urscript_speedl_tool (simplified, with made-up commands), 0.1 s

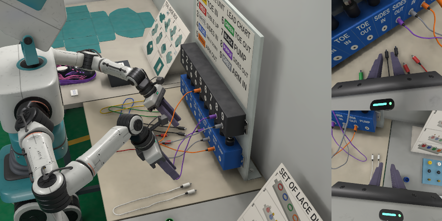R 3 1025 1079, 48 87 13, 26 0 -96, 26. L 22 1155 1523, 62 76 -16, -24 0 -97, 27. Base. Camera 2047, -1 58 81, 100 2 0

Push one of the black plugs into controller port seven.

right: speedl(in_tool([0.000, 0.000, 0.000, 0.00, 0.00, 0.00]), a=5)
right: rq_move(203)
left: speedl(in_tool([-0.019, -0.001, 0.083, 0.00, 0.00, 0.00]), a=5)
left: rq_move(201)
set_base([0.000, 0.000, 0.00])
